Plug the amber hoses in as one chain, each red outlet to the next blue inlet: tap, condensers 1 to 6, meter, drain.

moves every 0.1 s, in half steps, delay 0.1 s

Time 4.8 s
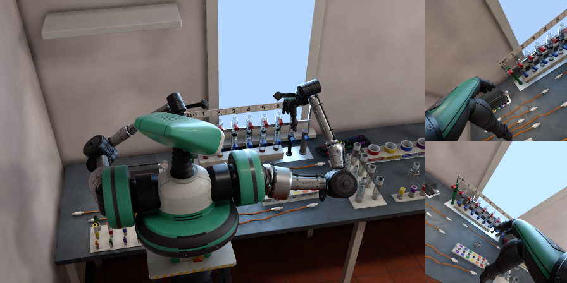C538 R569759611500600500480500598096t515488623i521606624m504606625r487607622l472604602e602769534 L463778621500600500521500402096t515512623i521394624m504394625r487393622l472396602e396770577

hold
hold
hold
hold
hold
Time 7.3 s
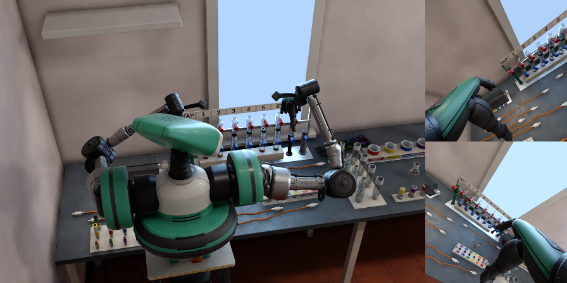C538 R569759611500600500480500598096t515488623i523606624m506606625r490540570l478539564e602769534 L463778621500600500521500402096t515512623i523394624m506394625r490460566l479461560e395770577

Rt500501500i500495501m500498500r500500496l501500496 Lt500498500i500505501m500502500
Rt500507501i500490501m500493500 L501500494t500493501i500510501m500507500
Rt500511501i500486501m500488500 L503500484t500488501i500514501m500512500e492486499
Rt500515501i501488500m500488500 L507500470t500486501i501512500m500512500e486474498
R499498497t500512500i501489500m500488500 L508498458t500489500i501511500m500512500e484468497
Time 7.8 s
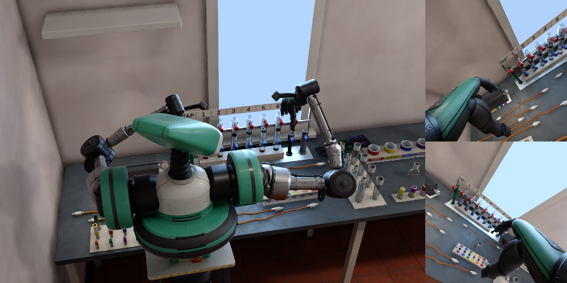C538 R569759611500600500480500598078t515500624i523590626m506595625r490540567l479539560e602769535 L463778618500600500521500402077t515500624i523410626m506405625r490460566l479461560e394767577

Rt500512500i500489500m500488500 L511498450t500489500i500511500m500512500e488468497
Rt500513500i500489500m500488500 L511498450t500488500i500512500m500512500e488470497
Rt500513500i500488500m500488500 L509500460t500488500i500512500m500512500e495472498
Rt500511500i500489500m500488500 L504502471t500489500i500511500m500512500e496482498
Rt500509500i500494500m500490500 L502498486t500490500i500506500m500510500e498490499
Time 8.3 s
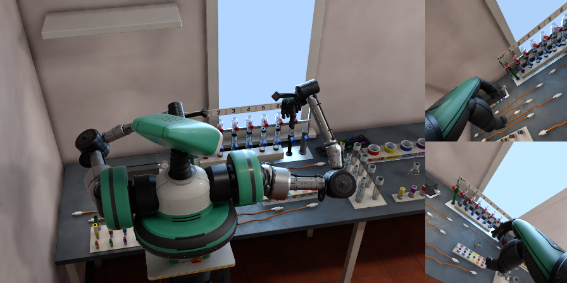C538 R569759611500600500480500598040t515519624i524572626m506575625r490540567l479539560e602769534 L466778607500600500521500402041t515482624i524428626m506425625r490460566l479461560e392760576

Rt500502500i500497500m500495500 L500500496t500497500i500503500m500505500
Rt500503500m500497500 Lt500497500m500503500
Rt500505499i499496499m500497499r500501499l500500499 Lt500495499i500504499m500503499r500500499l500500499
Rt500501500i500499500m500499500 Lt500499500i500501500m500501500
Rt500501500 Lt500499500i500499500
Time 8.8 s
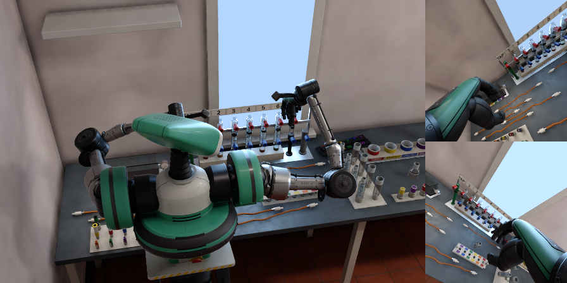C538 R569759611500600500480500598028t515525624i523567625m506568625r490540566l479539559e602769534 L466778606500600500521500402027t515475624i524433625m506432625r490460566l479461559e391760576

L502500505503502499500
L506500511505504498500i500499500l500500501
L509498519508506497500r500500501e495492498
L512496527512508497500e493488497
L515494535517510497500e493490497
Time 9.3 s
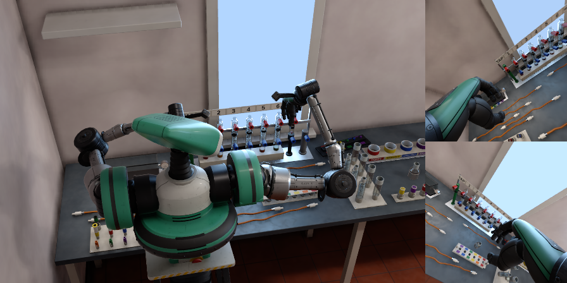C538 R569759611500600500480500598029t515525624i524568626m506569625r490541566l479539559e602769534 L468778611502600506517505402029t515475624i524431625m506431625r490460566l479461560e391759576

L519494541519514497500e493492497
L521490546523516497500e489490495
L520488553527520499500e490486493
L521484557532524501500e488486493
R500500500 L520480559536528503500e483486490
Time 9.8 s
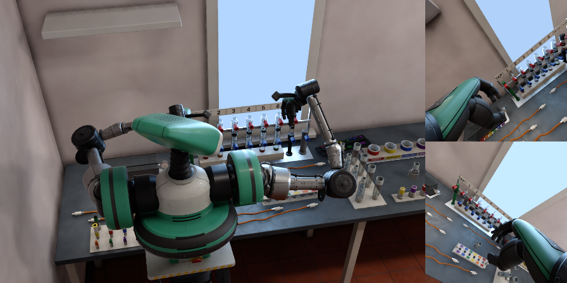C538 R569758611500600500480500598029t515525624i524568626m506569625r490541566l479539559e602769534 L473775624505596526501526404029t515475624i524431625m506431625r490460566l479461560e389755575

L523476558540530504500e483486490
L523470558542534510500e485480489
L521468555544538515500e481482487
L521468551547540518500e478484486
L520472544549544524500e482482486
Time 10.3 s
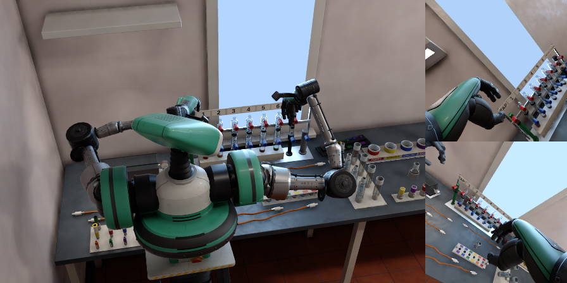C538 R569759611500600500480500598029t515525624i524568626m506569625r490541566l479539559e602769534 L479768639509583555473555421029t515475624i524431625m506431625r490460566l479461560e385752573

L521474536551546529500e482482486
L520480524551550533500e481480483
L522494514547552538500e480488485
L518498508546554540500e486486487
L518516499541554542500e487494490
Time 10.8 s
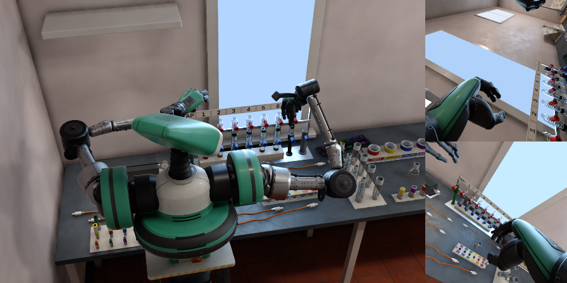C538 R569759611500600500480500598029t515525624i524568626m506569625r490541566l479539559e602769534 L485762647520554582426563476029t515475624i524431625m506431625r490460566l479461560e380746568

L514526493536556542500e491492491
L510542487531556544500e492492492
L502554481526556544500
L492564479519556546500
L479568478515554546500e502496501
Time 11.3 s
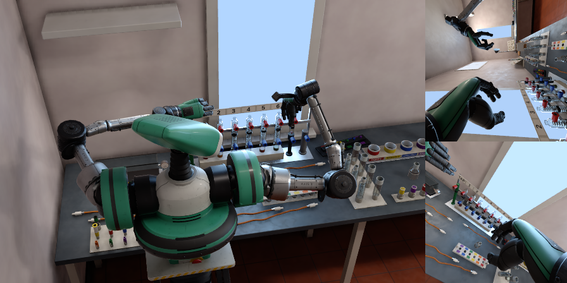C538 R569759611500600500480500598029t515525624i524568626m506569625r490541566l479539559e602769535 L488773644541543580409527532029t515475624i524431625m506431625r490460566l479461560e379744567

L466578474509554548500e500500500
L452584470503552547500e505502504
L439584471500550550500e507500505
L425582471495546550500e508496506
L412576472493544551500e507492503
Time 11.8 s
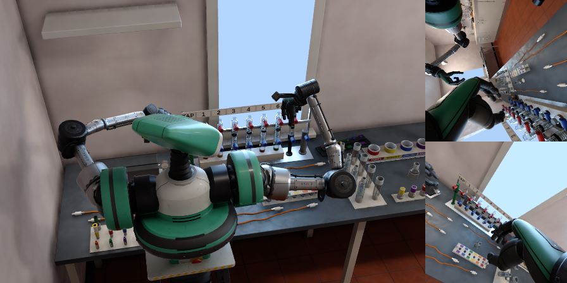C538 R569759611500600500480500598029t515525624i524568626m506569625r490541566l479539559e602769535 L475795636551561560430489571029t515475624i524431625m506431625r490460566l479461560e379745567

L399570471489542550500e508496506
L393562470485538550500e505504504
L388550472482534547500
L387538474480530546500
L389526473479526543500e505496502
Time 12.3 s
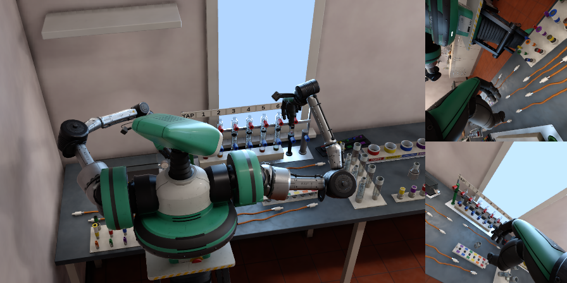C538 R569759611500600500480500598029t515525624i524568626m506569625r490541566l479539559e602769534 L446811628536586536466476591029t515475624i524431625m506431625r490460566l479461560e380744568

L394516473480524541500e507498505
L398508474479520539500e507498505
L406498476478516536500e505502504
L416492478477514532500
L426490480479510528500
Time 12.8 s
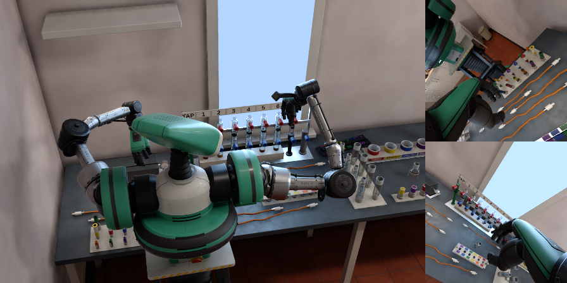C538 R569759611500600500480500598029t515525624i524568626m506569625r490541566l479539559e602769534 L419814621510599514489487599029t515475624i524431625m506431625r490460566l479461560e380745568

L437486483482508525500
L450486485485506520500
L460488487488506517500e501504503
L469490491490504513500
L479492493494502508500
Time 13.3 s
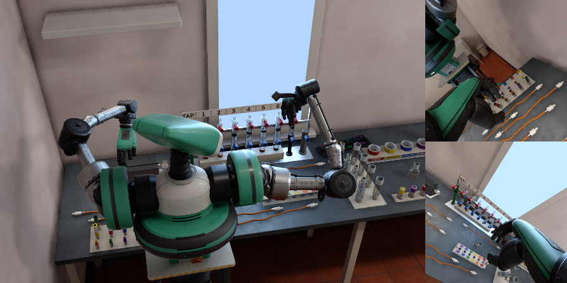C538 R569759611500600500480500598029t515525624i524568626m506569625r490541566l479539559e602769535 L405811617493600501496498600029t515475624i524431625m506431625r490460566l479461560e381744569

L490494498496500505500
hold
hold
hold
hold
hold
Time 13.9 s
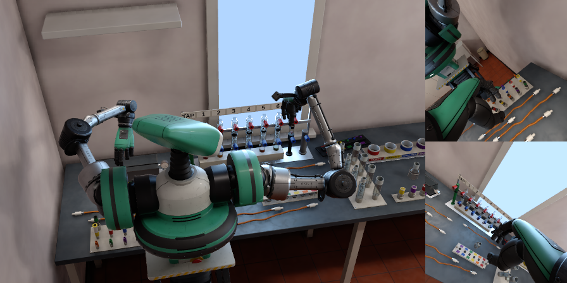C538 R569759611500600500480500598029t515525624i524568626m506569625r490541566l479539559e602769535 L403810617491600499496500600029t515475624i524431625m506431625r490460566l479461560e381744569

R496500500500498500500
R488502501499494502500
R479504502498490504500
R472506503499488506500
R464506502499484508500
R458508501499482508500
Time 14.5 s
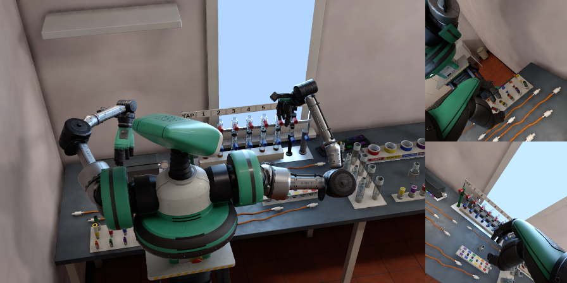C538 R563760612497600499471500596029t515525624i524568626m506569625r490541566l479539559e602769536 L404810617491600499496500600029t515475624i524431625m506431625r490460566l479461560e381744569

R454508501500480511500e498506510
R448510503499478513500e497508516
R444510504499478513500e498504514
R444514504498478514500e498508514
R444508508502480516500e497508516
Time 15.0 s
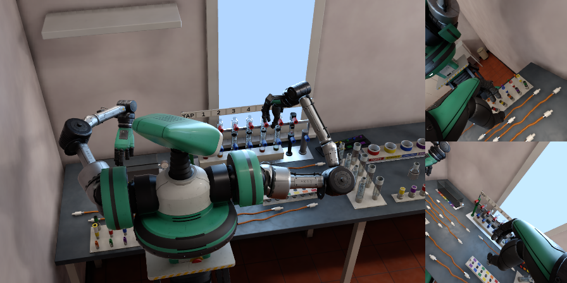C538 R549763613487599496453497588029t515525624i524568626m506569625r490541566l479539559e601770539 L404810617491600500496500600029t515475624i524431625m506431625r490460566l479461560e381744569

R448514514502484516500e499510513
R454514521504488515500e497508512
R460518531507494514500e496508509
R467520540511498516500e496514509
R473528547513502515500e494520508
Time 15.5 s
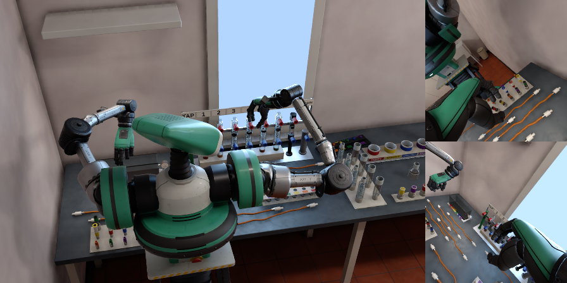C538 R537767620474597499446486583029t515525624i524568626m506569625r490541566l479539559e601772543 L404810617491600500496500600029t515475624i524431625m506431625r490460566l479461560e381744569

R478530556515506511500e496522509
R481530564517510510500e493520510
R482538566520510509500e493524510
R479534567523510508500e493522512
R476540564523508508500e490528513
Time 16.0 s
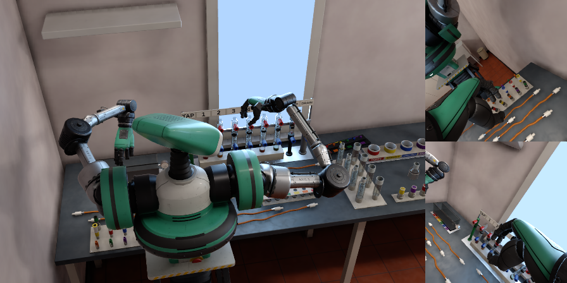C538 R531775637466593516453469583029t515525624i524568626m506569625r490541566l479539559e599776546 L404811617491600499496500600029t515475624i524431625m506431625r490460566l479461560e381744569

R472536560525506507500e489528515
R465538555528504506500e487530514
R459538549528502506500e486530518
R452534544529498504500e487524520
R444536537531494505500
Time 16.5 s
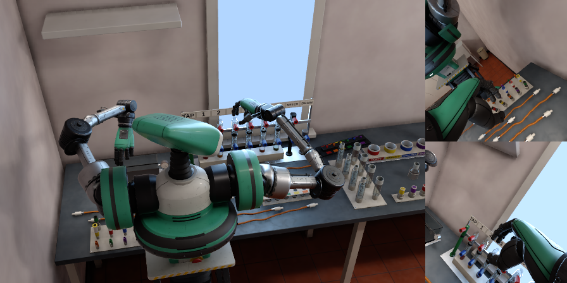C538 R521784652462585537456449574029t515525624i524568626m506569625r490541566l479539559e596782551 L404810617491600499496500600029t515475624i524431625m506431625r490460566l479461560e381744569

R435534528531492503500e484524521
R427532518533488504500e483522523
R421530507533484504500e483518523
R416530493533480504500e482518525
R410522482536478503500e482514527
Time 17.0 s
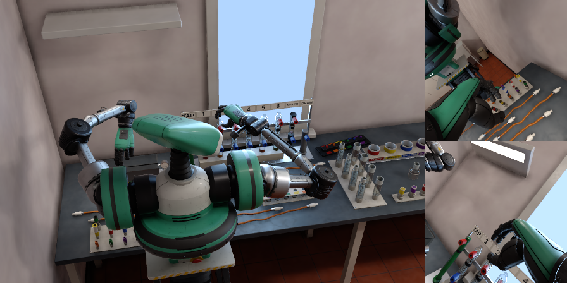C538 R501792656454571554450429550029t515525624i524568626m506569625r490541566l479539559e592787557 L404810617491600499496500600029t515475624i524431625m506431625r490460566l479461560e381744569

R407518474540474504500e481512529
R406504465545468507500e479506532
R407488457549464508500e479502537
R416474452548460506500e478498540
R428470451545458502500e479494539
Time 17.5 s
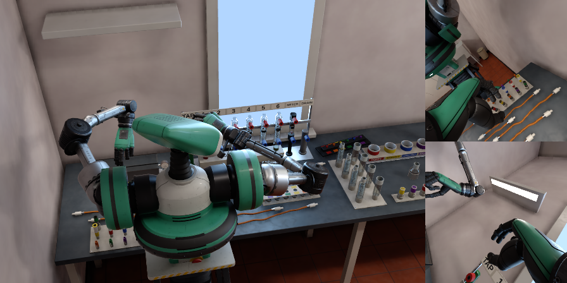C538 R476790648435544562446416503029t515525624i524568626m506569625r490541566l479539559e587790566 L404811617491600499496500600029t515475624i524431625m506431625r490460566l479461560e381744569

R438478447542454494500e479490537
R448490444538454488500e479486537
R458506447532454481500e480484535
R466522448529454474500e480482535
R477538453526456466500e481480533
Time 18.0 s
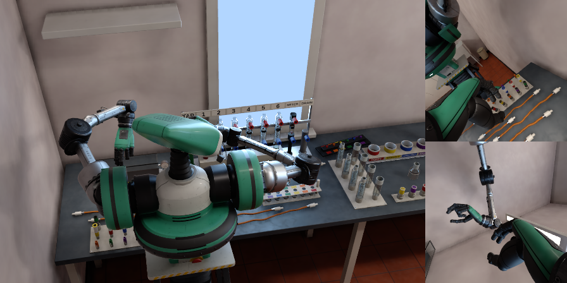C538 R462789634418536544445430454029t515525624i524568626m506569625r490541566l479539559e582786575 L404810617491600499496500600029t515475624i524431625m506431625r490460566l479461560e381744569

R489554460523458458500e481478533
R500566470520460450500e479476532
R512576477521464443500e478472534
R526580485521464437500e476466535
R537580490522464431500e470462539
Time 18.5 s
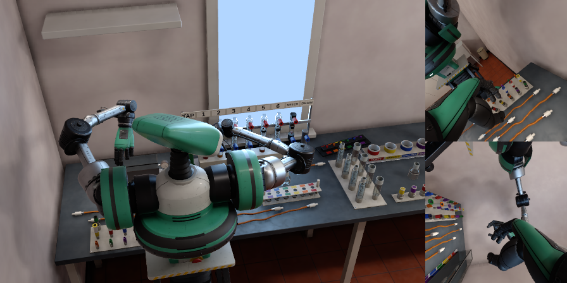C538 R463809625429566526443469424029t515525624i524568626m506569625r490541566l479539559e576780584 L404811617491600499496500600029t515475624i524431625m506431625r490460566l479461560e381744569

R546566494523462434500e468456538
R549552493520458441500e463454538
R547534492516454448500e462452536
R544518489513452455500e461450533
R543506486508452462500e464450528
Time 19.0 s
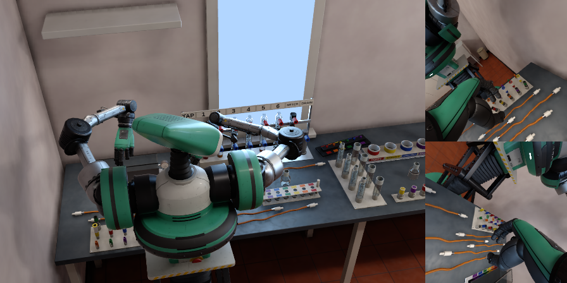C538 R477822623461590519471507405029t515525624i524568626m506569625r490541566l479539559e568768593 L404811617491600499496500600029t515475624i524431625m506431625r490460566l479461560e381744569

R544496489505454465500e466450522
R545488492501456468500e465450520
R545484496498460471500e467452516
R543478497496464474500e471452511
R541476501496468474500e472458509
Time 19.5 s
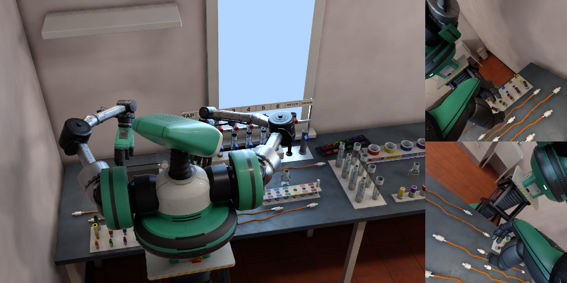C538 R490820621484598510511512401029t515525624i524568626m506569625r490541566l479539559e560755598 L403810617491600499496500600029t515475624i524431625m506431625r490460566l479461560e381744569

R540474503495472476500e475464507
R538472504496478479500e479464504
R533472504495482481500e482464501 Le504494502
R529476504497484483500e482470501 Le496506498
R526480505496488485500e487476499
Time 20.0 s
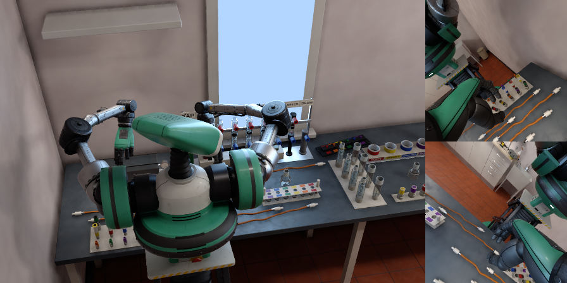C538 R500814621501600505532504405029t515525624i524568626m506569625r490541566l479539559e555746599 L404811617491600499496500600029t515475624i524431625m506431625r490460566l479461560e381744569

R522480505497492488500e492482499
R515484505498494490500e491488500
R508490501498494495500e494490499
R504496500
hold
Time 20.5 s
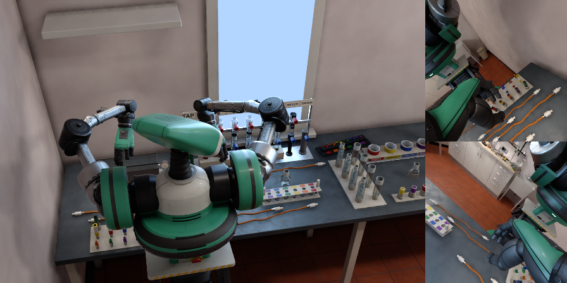C538 R504810622508600503537500407029t515525624i524568626m506569625r490541566l479539559e553743598 L403810617491600499496500600029t515475624i524431625m506431625r490460566l479461560e381744569

hold
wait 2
R501504498e504514502 L501506498e494510499
R501516498e508536506 L500518500e491530500
R500534500e509558509 L500534500e486550502
R499544502e510570511 L499544502e483564503
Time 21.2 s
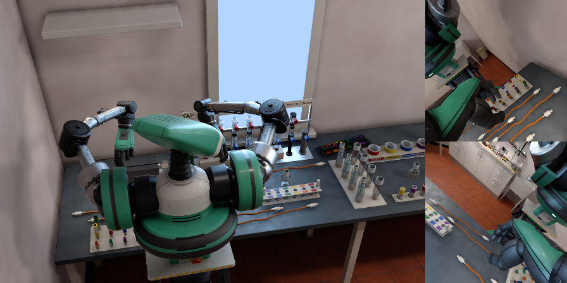C538 R504813622508600503537500407029t515525624i524568626m506569625r490541566l479539559e554749599 L403813617491600500496500600029t515475624i524431625m506431625r490460566l479461560e380750569

R499556502e510580511 L500556500498502499500e482574505
R499548502e509570510 L499548502e485564504
R500542500500500500500e507560510 L500540500e487554505
R501542498e507562510 L501542498e487556505
R501538498e507556510 L501538498e487552505
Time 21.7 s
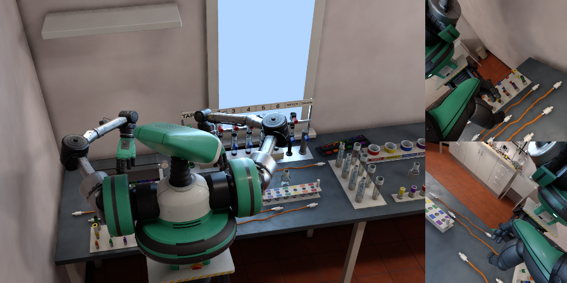C538 R504826623508600503537500407029t515525624i524568626m506569625r490541566l479539559e557768602 L403826617492600499497501600029t515475624i524431625m506431625r490460566l479461560e376767570

R500536500e507554510 L500538500e487548505
R500542500498500499500e506562511 L500542500e487550505
R500544500e506566511 L500542500e489548506
R500538500e507558510 L500538500e489542506
R501536498e507554510 L500536500e489542506
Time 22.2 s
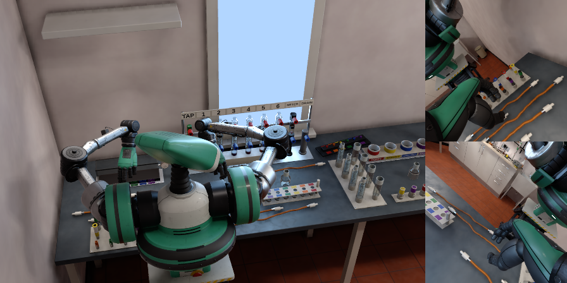C538 R504837623508600502537499407029t515525624i524568626m506569625r490541566l479539559e559783605 L403837617492600499497501600029t515475624i524431625m506431625r490460566l479461560e372779572

R501536498e507550510 L501536498e489544506
R500534500e507544510 L500534500e487540505
R498530499502500501500e507542510 L500530500e487540505
R499522497e509538510 L501522498e485538504
Re507522505 L501506498502500501500
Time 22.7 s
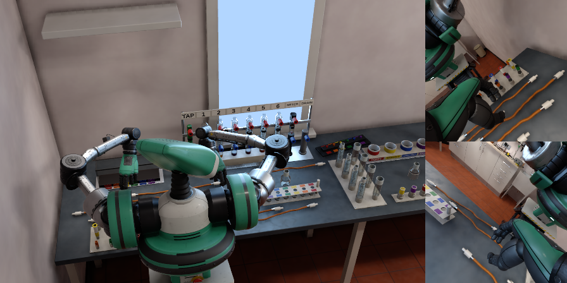C538 R504846622508600503537500407029t515525624i524568626m506569625r490541566l479539559e561795607 L403847617491600499497501600029t515475624i524431625m506431625r490460567l479461560e369790573

hold
hold
hold
hold
R489506504500502500500 L490506502501498498500
